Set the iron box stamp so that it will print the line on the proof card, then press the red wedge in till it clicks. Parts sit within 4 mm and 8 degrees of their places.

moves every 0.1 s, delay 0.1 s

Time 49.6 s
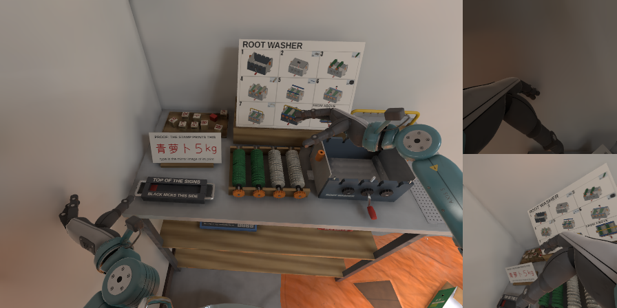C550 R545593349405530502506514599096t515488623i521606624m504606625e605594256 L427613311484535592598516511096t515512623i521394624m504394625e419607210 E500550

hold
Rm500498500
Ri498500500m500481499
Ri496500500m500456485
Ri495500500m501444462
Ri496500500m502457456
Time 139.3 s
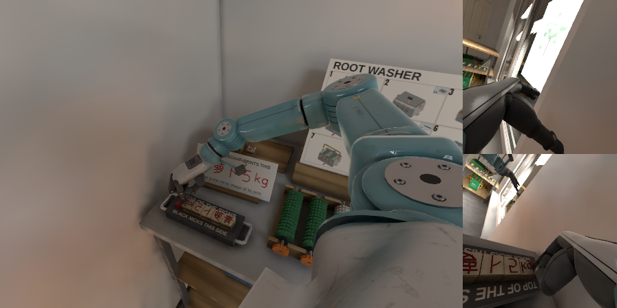C541 R467622346474596488414472457000t521543581i518546624m506543574e559551347 L397616217419535546554516583096t515512623i521394624m504394625e488607155 E450541

R496500502i500501500
R498502500i500501500
R500504500
R500504500i500501500
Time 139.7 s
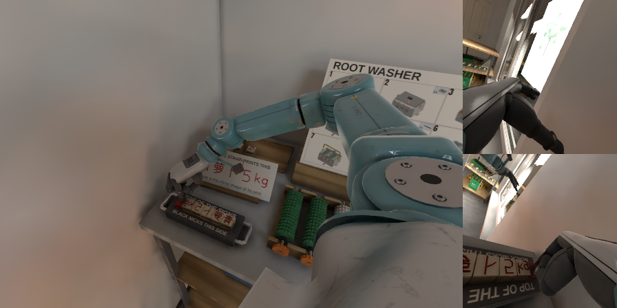C541 R465622346474596488414472457000t521543581i518545623m506543574e558551347 L397616217419535546554516583096t515512623i521394624m504394625e488607155 E450541

R500505500t500501500
R500506500i500501500
R501507500
R501509500i499502501
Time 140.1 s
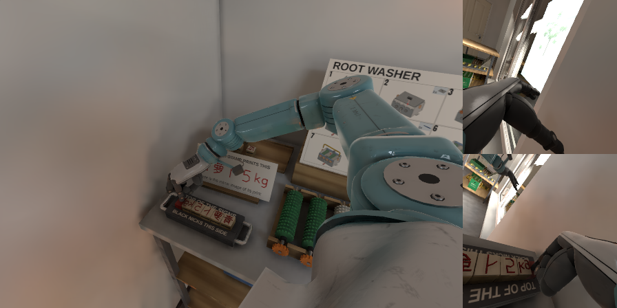C541 R465623346474596488414471458000t521543581i518544623m506543574e557552347 L397616217419535546554516583096t515512623i521394624m504394625e487607155 E450541

R501510500i499503501
R501512500i499504502
Ri499505502
hold
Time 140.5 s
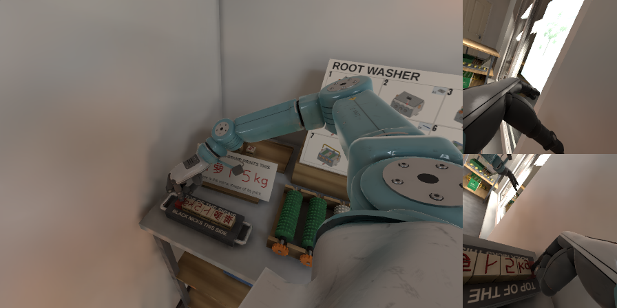C541 R465623347473596488414471458000t521544581i518544623m506543574e557552347 L397616217419535546554516583096t515512623i521394624m504394625e487607156 E450541

Ri498508502
hold
R501511499
R501505499
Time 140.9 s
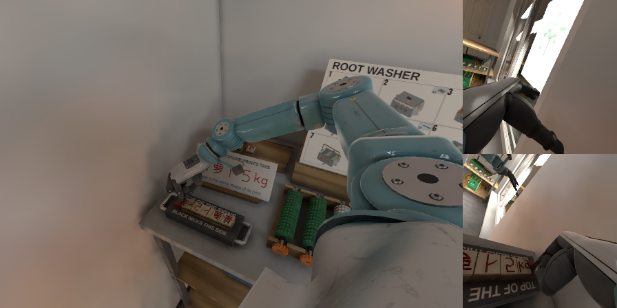C541 R465623347473596488414471458000t521544581i518545624m506543574e557552347 L397616217419535546554516583096t515512623i521394624m504394625e487607156 E450541

R500497499
R500484499i498508502
R500470499
R502459497i500502501
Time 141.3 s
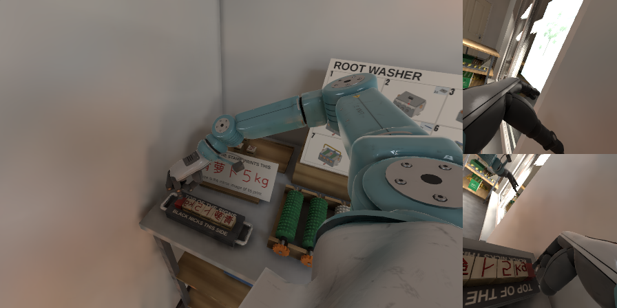C541 R465617346474596488414472457000t521544581i517549625m506543574e560549347 L397616217419535546554516583096t515512623i521394624m504394625e488607155 E450541

R505454495i500499500
R510456490
R516462484
R519472482
